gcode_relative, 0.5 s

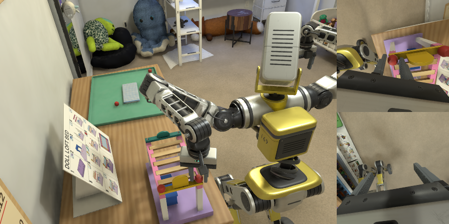R 320 -338 221, 0 0 -100, 0 -100 0, 110. L -168 390 206, 0 0 -100, 42 91 0, 34. Base. Camera -711 583 913, 79 -16 -60, -26 -96 -8

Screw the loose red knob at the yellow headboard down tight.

T2 G91 G1 X0.0 Y0.2 Z0.4 A0.1 B0.2 C60.3 S34.3
